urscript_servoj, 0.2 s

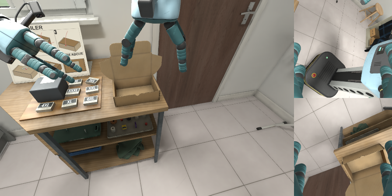R joints 142 -5 -108 56 144 -103 -31, 409 58 321, 0 0 -100, 0 100 0, 112, tips 19 -66 131, 19 66 131, -19 66 131, -19 -66 131. L joints 70 85 -34 107 -32 92 -90, 355 253 300, 1 -82 -58, -66 -44 61, 112, tips 19 66 131, 19 -66 131, -19 -66 131, -19 66 131. Torso joints 514. Base. Head 11 43. Camera 134 19 459, 72 14 -68, 20 -98 0
servoj([2.4772, -0.0907, -1.8770, 0.9721, 2.5188, -1.8049, -0.5377]) # right
rq_move(0) # right
set_thumb([0.019, -0.066, 0.131]) # right
set_index([0.019, 0.066, 0.131]) # right
set_middle([-0.019, 0.066, 0.131]) # right
set_ring([-0.019, -0.066, 0.131]) # right
servoj([1.2171, 1.4885, -0.5855, 1.8747, -0.5602, 1.6134, -1.5666]) # left
rq_move(0) # left
set_thumb([0.019, 0.066, 0.131]) # left
set_index([0.019, -0.066, 0.131]) # left
set_middle([-0.019, -0.066, 0.131]) # left
set_ring([-0.019, 0.066, 0.131]) # left
set_torso([0.514])
set_base([0.000, 0.000, 0.0000])
set_head([0.2006, 0.7491])

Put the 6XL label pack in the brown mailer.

servoj([2.4748, -0.0855, -1.8726, 0.9827, 2.5150, -1.8006, -0.5323]) # right
servoj([1.4332, 1.2769, -0.8906, 1.8460, -0.7872, 1.6479, -1.7789]) # left
set_torso([0.516])
